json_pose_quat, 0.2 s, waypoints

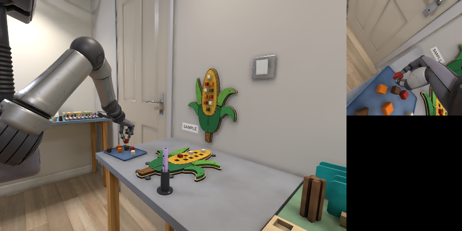R 477 117 52, 0 0 -100, 97 23 0, 5, tips 13 26 104, 13 50 105, 6 37 53, -9 35 48. Base. Camera 99 -676 286, 65 75 -13, 76 -65 2
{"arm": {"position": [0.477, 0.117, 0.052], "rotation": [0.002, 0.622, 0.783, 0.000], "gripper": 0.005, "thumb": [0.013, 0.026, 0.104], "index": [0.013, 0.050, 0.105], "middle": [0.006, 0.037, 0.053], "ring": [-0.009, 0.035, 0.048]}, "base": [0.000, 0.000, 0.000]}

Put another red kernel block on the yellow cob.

{"arm": {"position": [0.503, 0.083, 0.078], "rotation": [0.002, 0.632, 0.775, 0.000], "gripper": 0.000, "thumb": [0.014, 0.040, 0.100], "index": [0.015, 0.037, 0.100], "middle": [0.006, 0.038, 0.053], "ring": [-0.009, 0.036, 0.047]}}
